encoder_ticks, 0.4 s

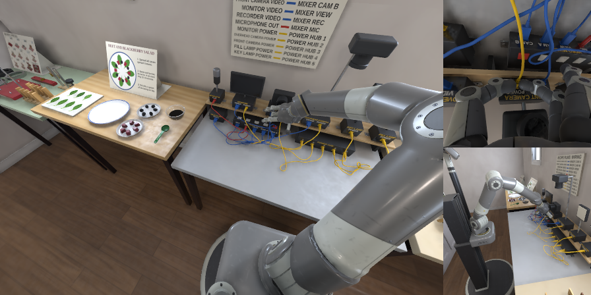R joints 38 30 48 108 -58 23 -53, 732 37 126, 60 10 -80, -5 99 9, 4, tips 0 -14 156, 30 94 177, 0 13 162, -30 95 176. Torso joints 659. Base. Head 16 52. Camera 11 178 701, 59 17 -79, 28 -96 0
2478,2387,2598,3278,1388,2307,1451,4,0,-14,156,30,94,177,0,13,162,-30,95,176,659,0,0,2048,2231,2639

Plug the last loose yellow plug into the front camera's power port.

2477,2386,2594,3280,1386,2301,1456,0,0,1,146,30,94,177,0,-14,145,-30,94,176,659,0,0,2048,2232,2639
